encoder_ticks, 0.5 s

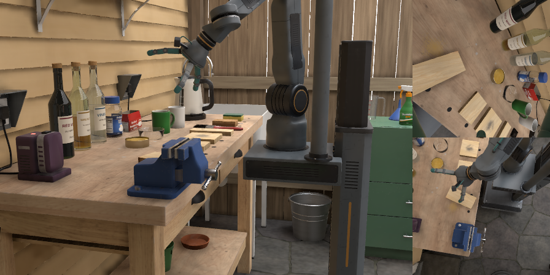R joints -59 -1 122 -66 53 139, 394 281 1141, 68 4 -73, 37 -88 30, 142, tips 0 -108 127, 96 55 129, -96 55 129. Torso joints 494. Camera -100 1651 1240, 26 -95 -19, -96 -27 -1
1377,2033,3433,1295,2653,3630,142,0,-108,127,96,55,129,-96,55,129,494

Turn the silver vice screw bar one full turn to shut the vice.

1214,2100,3451,1228,2728,3567,142,0,-109,127,96,55,129,-96,55,129,494
